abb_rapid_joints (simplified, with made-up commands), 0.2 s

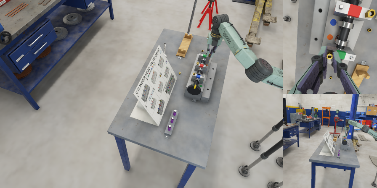R joints -49 116 84 82 -115 -98 -154, 768 34 183, 0 0 -100, 89 46 0, 11. Torso joints 602. Base. Camera 499 1117 1107, 38 -47 -80, -80 -60 -3
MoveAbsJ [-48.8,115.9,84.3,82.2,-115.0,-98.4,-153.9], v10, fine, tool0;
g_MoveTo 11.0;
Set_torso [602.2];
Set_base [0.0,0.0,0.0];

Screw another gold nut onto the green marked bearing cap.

MoveAbsJ [-48.5,114.0,82.2,82.2,-113.1,-100.2,-130.7], v50, fine, tool0;
g_MoveTo 6.7;
Set_torso [600.9];
